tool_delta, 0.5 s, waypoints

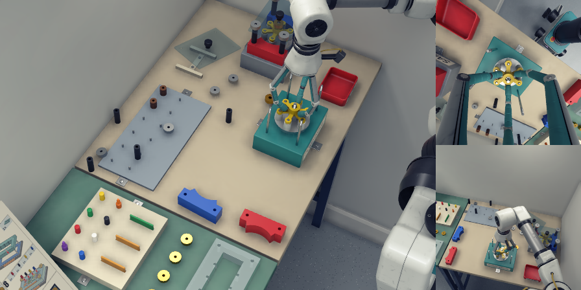R 236 1335 1137, 0 100 -1, -43 -1 -90, 32, tips 0 -22 198, 19 11 199, -20 11 199. Base. Camera 1439, 3 80 60, 100 -4 0

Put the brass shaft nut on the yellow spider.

R493494469500500494504t500497501i502501500m499501500 B500500500
